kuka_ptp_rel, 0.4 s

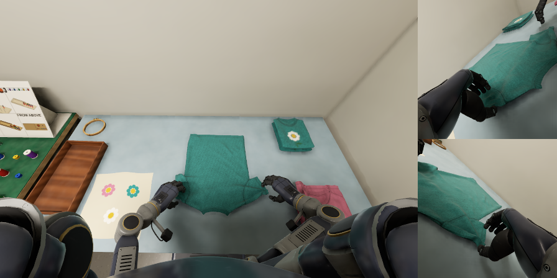R joints 65 -21 -3 104 53 -89 -90, 302 -259 53, 21 21 -95, 87 41 28, 40, tips 15 19 124, 22 74 125, 4 75 125, -13 75 121, -27 77 109. L joints 16 -44 1 114 59 -46 -75, 277 127 55, 21 -22 -95, -86 42 -28, 40, tips 15 -19 125, 21 -74 125, 4 -74 125, -13 -75 122, -27 -76 110. Torso joints 684. Base. Head 0 55. Camera 103 0 734, 57 0 -82, 0 -100 0

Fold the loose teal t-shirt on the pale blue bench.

R: PTP_REL {A1 -1.03, A2 3.56, A3 -3.01, A4 8.32, A5 -3.37, A6 -9.33, A7 7.62}
R: GRIP(40.0)
L: PTP_REL {A1 -2.78, A2 5.94, A3 3.79, A4 7.74, A5 -7.58, A6 -15.05, A7 10.05}
L: GRIP(40.3)
